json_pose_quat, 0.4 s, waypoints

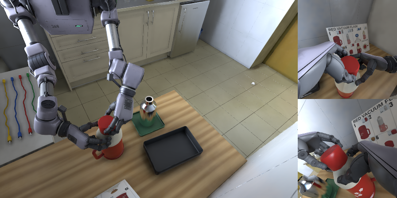R 671 162 182, -29 88 -37, 95 31 0, 76, tips 17 1 124, 24 87 125, 5 96 125, -11 41 61, -27 38 56. L 665 181 237, 6 -61 -79, -100 -9 0, 58, tips 15 -9 125, 24 -82 126, 5 -82 125, -11 -40 62, -27 -38 56. Base. Camera 1031 241 776, -65 18 -74, 19 98 7
{"right": {"position": [0.671, 0.162, 0.182], "rotation": [0.453, -0.486, -0.670, -0.330], "gripper": 0.076, "thumb": [0.017, 0.001, 0.124], "index": [0.024, 0.087, 0.125], "middle": [0.005, 0.096, 0.125], "ring": [-0.011, 0.041, 0.061], "little": [-0.027, 0.038, 0.056]}, "left": {"position": [0.665, 0.181, 0.237], "rotation": [0.220, 0.698, -0.638, 0.241], "gripper": 0.058, "thumb": [0.015, -0.009, 0.125], "index": [0.024, -0.082, 0.126], "middle": [0.005, -0.082, 0.125], "ring": [-0.011, -0.040, 0.062], "little": [-0.027, -0.038, 0.056]}, "base": [0.000, 0.000, 0.000]}

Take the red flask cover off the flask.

{"right": {"position": [0.670, 0.163, 0.180], "rotation": [0.453, -0.487, -0.670, -0.329], "gripper": 0.061, "thumb": [0.015, 0.010, 0.125], "index": [0.024, 0.084, 0.125], "middle": [0.005, 0.093, 0.125]}, "left": {"position": [0.665, 0.183, 0.252], "rotation": [0.218, 0.698, -0.638, 0.242], "gripper": 0.043, "thumb": [0.017, -0.042, 0.119], "index": [0.023, -0.066, 0.124], "middle": [0.005, -0.066, 0.121], "ring": [-0.011, -0.041, 0.058], "little": [-0.027, -0.039, 0.053]}}
